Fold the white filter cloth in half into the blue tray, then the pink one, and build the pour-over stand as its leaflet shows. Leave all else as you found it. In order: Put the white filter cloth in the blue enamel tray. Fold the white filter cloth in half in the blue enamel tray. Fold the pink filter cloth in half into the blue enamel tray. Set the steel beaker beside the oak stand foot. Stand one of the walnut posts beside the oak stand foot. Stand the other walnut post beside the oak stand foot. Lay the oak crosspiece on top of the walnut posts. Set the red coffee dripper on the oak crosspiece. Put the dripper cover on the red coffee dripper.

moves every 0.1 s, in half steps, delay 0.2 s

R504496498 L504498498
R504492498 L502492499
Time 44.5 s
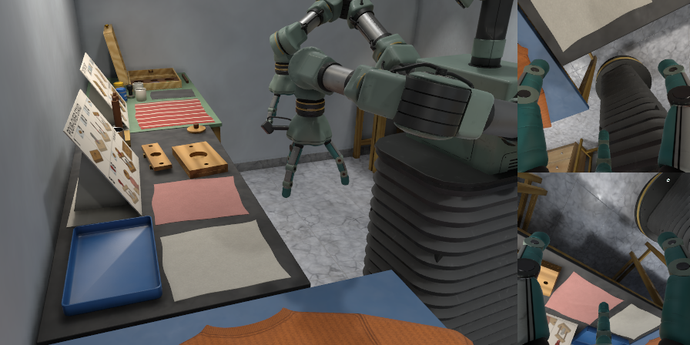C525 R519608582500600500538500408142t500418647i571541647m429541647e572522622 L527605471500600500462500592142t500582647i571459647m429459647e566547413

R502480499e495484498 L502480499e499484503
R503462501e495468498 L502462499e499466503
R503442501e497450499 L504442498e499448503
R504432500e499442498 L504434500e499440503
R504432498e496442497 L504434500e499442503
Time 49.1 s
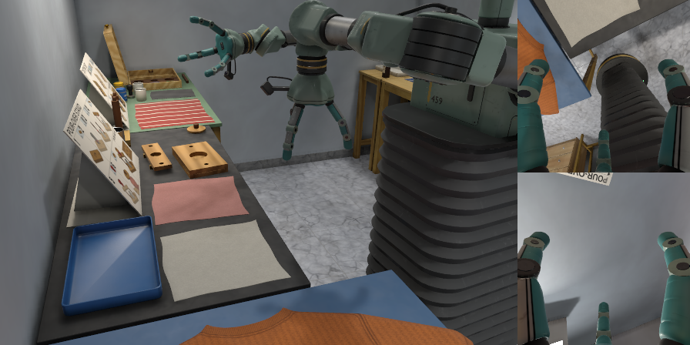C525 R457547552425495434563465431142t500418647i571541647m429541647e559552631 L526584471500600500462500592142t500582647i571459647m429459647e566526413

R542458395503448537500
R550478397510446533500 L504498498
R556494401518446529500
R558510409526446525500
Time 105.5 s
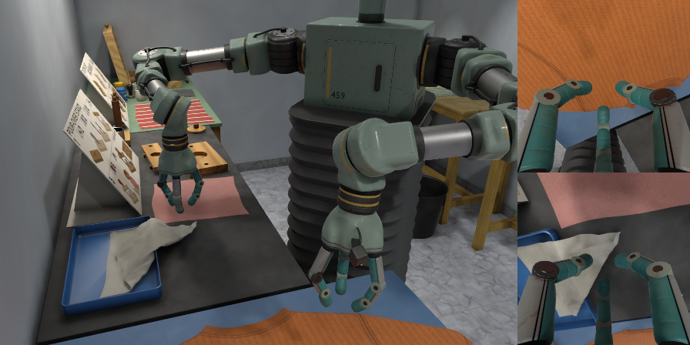C525 R449629489500600500594500467035t500475647i522512647m478513646e427558556 L532617388490598486408485464037t500526647i523487647m477487647e608552409

R435492484500392500500
R436494486500392500500
R436496486498394501500
R437498488498396501500
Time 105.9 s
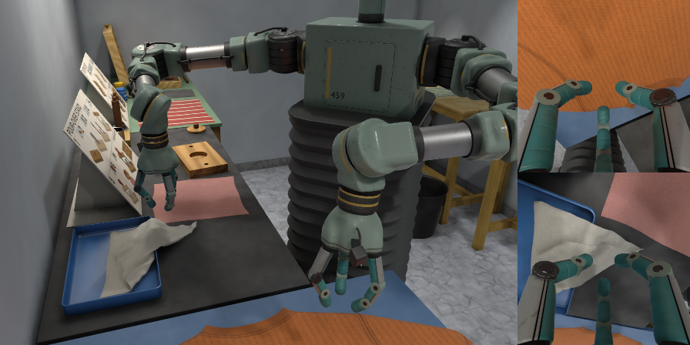C525 R438628486501600500596499526035t500475647i522512647m478513646e427555555 L532617388490599486408485464037t500526647i523487647m477487647e608552409

R436500490498400501500e499486485
R438502494498402501500e499486480
R437506497498404501500
R438508498498404501500
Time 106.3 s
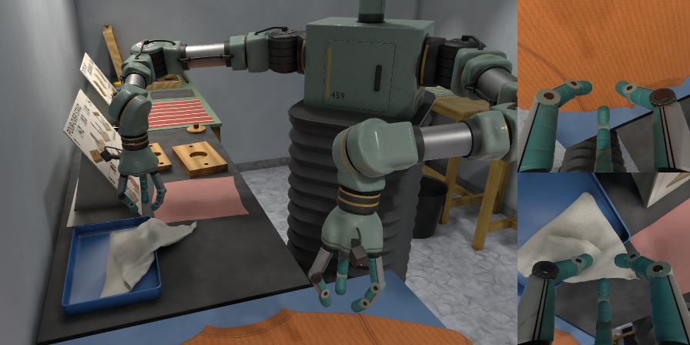C525 R427628484501600500566499575035t500475647i522512647m478513646e427553553 L532617388490599486408485464037t500526647i523487647m477487647e608552409

R438514498497408499500
R443520498497414499500
R453528500497428499500
R462536502498442501500
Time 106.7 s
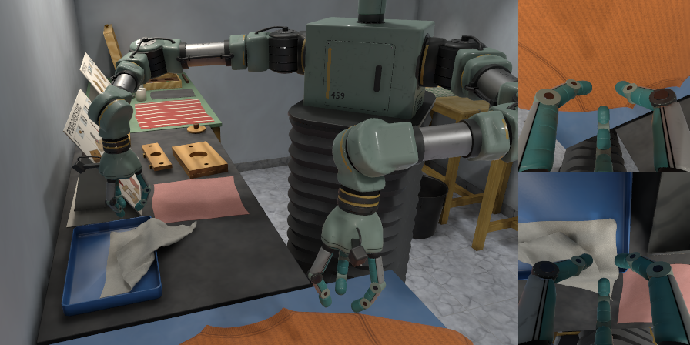C525 R416630484502600500519500598035t500475647i522512647m478513646e427553551 L532617388490598486408485464037t500526647i523487647m477487647e608552409

R476542501498460501500
R485544501498474501500
R494532501
hold
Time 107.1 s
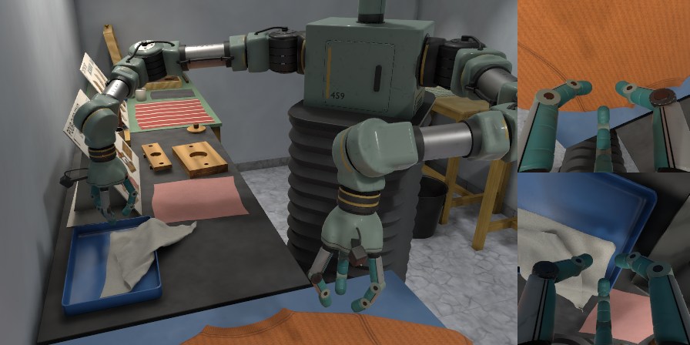C525 R410637484502600500487501599035t500475647i522512647m478513646e427555549 L532617388490598486408485464037t500526647i523487647m477487647e608552409

hold
R503498501501500502500
hold
hold
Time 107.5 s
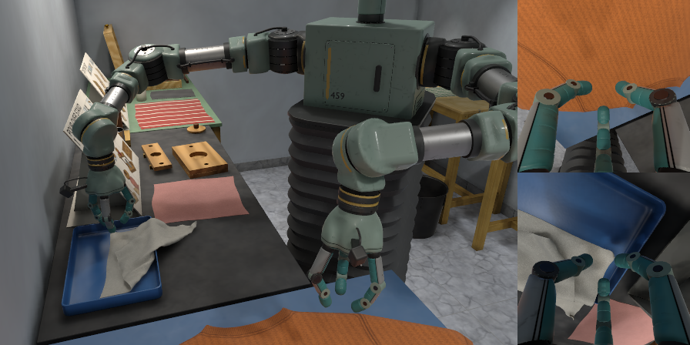C525 R409640484502600499484501599035t500475647i522512647m478513646e427557548 L532617388490599486408485464037t500526647i523487647m477487647e608552409

hold
R505510502
R505524502
R508534503
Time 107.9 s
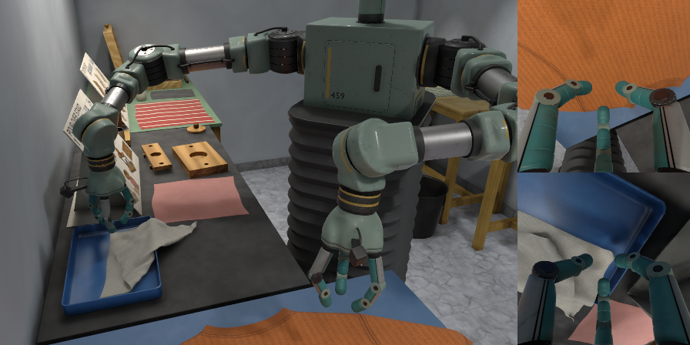C525 R409641484502600500484501599035t500475647i522512647m478513646e427557548 L532617388490599486408485464037t500526647i523487647m477487647e608552409

R507534501
R507522501
R504512500
hold
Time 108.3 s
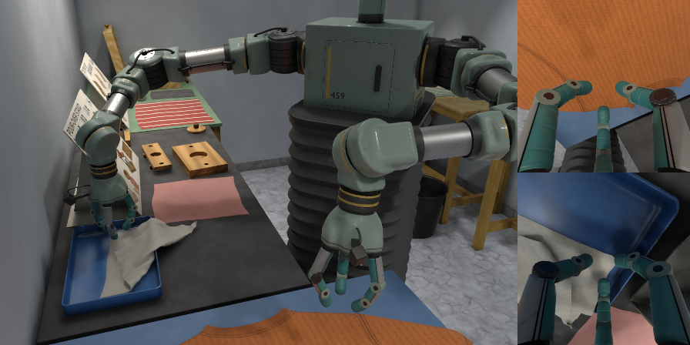C525 R410647484502600500484501599035t500475647i522512647m478513646e428560547 L532617388490599486408485464037t500526647i523487647m477487647e608552409

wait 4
R502498504
R504500503
R504502503
R503502501
hold
hold
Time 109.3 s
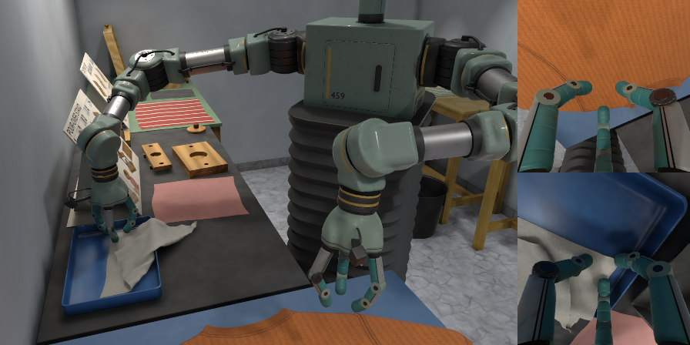C525 R410647484502600499484501599034t500475647i522512646m478513646e428560547 L532617388490598486408485464037t500526647i523487647m477487647e608552409

R501500502500500500500
Ri500501500
hold
R504500503
Rm500499501
hold
Ri500501501
Rt500505500i496498500m504498500
hold
R504502500t500505500i495497500m505498500
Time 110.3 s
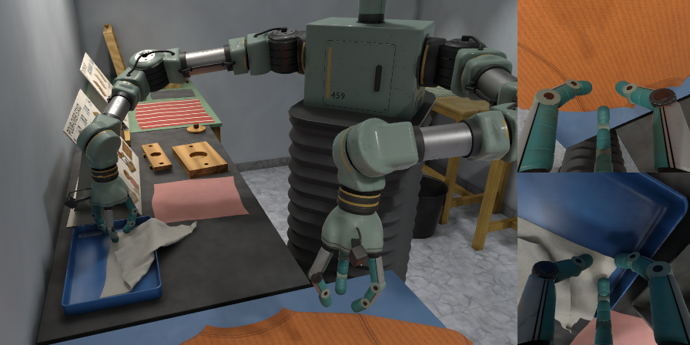C525 R410647484502600499484501599032t500476647i521512647m479512647e428560547 L532617388490598486408485464037t500526647i523487647m477487647e608552409

R506502499t500505500i496498500m504498500
Rt500504500i496498500m504498500
R507502501t500504500i496497500m504498500
R507500501t500504500i496497500m503498500
